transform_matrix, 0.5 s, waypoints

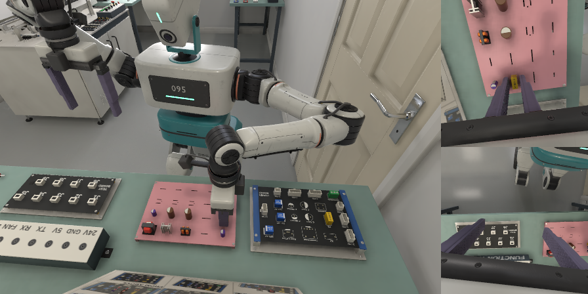R 334 -165 241, 0 0 -100, 0 100 0, 128. L 445 224 30, 0 0 -100, -98 -18 0, 23. Base. Camera 753 302 583, -70 -19 -69, -25 97 -1
right matrix: -1.000 0.000 0.000 0.334 0.000 1.000 0.000 -0.165 0.000 0.000 -1.000 0.241; gripper: 0.128
left matrix: 0.175 -0.985 0.002 0.445 -0.985 -0.175 -0.003 0.224 0.003 -0.001 -1.000 0.030; gripper: 0.023
base: 0.000 0.000 0.000

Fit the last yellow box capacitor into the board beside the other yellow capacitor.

left matrix: 0.169 -0.986 0.001 0.445 -0.986 -0.169 0.003 0.224 -0.003 -0.002 -1.000 0.033; gripper: 0.007
